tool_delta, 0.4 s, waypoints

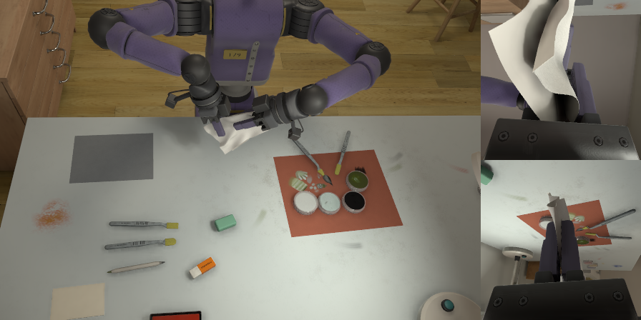R 27 805 616, 36 92 -18, 16 13 98, 2. L 70 762 613, -82 57 8, -15 -9 -98, 20. Camera 958, 8 83 55, 100 -9 0

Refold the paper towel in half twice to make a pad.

R500500500500500500498 L500497500500500500485
